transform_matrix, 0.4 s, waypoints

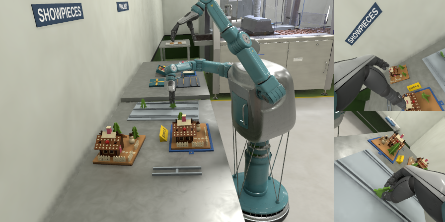R 506 -290 72, 0 0 -100, 32 95 0, 14, tips 15 33 125, 22 61 125, 4 61 125. L 496 9 525, 6 0 -100, -100 0 -6, 96, tips 15 12 123, 21 -106 124, 4 -106 125. Base. Camera 870 1357 711, -17 -90 -39, -98 21 -6
right matrix: -0.948 0.319 0.002 0.506 0.319 0.948 0.004 -0.290 -0.001 0.004 -1.000 0.072; gripper: 0.014; thumb: 0.015 0.033 0.125; index: 0.022 0.061 0.125; middle: 0.004 0.061 0.125
left matrix: 0.000 -0.998 0.061 0.496 -1.000 0.000 0.001 0.009 -0.001 -0.061 -0.998 0.525; gripper: 0.096; thumb: 0.015 0.012 0.123; index: 0.021 -0.106 0.124; middle: 0.004 -0.106 0.125
base: 0.000 0.000 0.000

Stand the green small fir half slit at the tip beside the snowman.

right matrix: -0.948 0.319 0.004 0.506 0.319 0.948 0.004 -0.291 -0.002 0.005 -1.000 0.048; gripper: 0.013; thumb: 0.015 0.033 0.124; index: 0.021 0.060 0.125
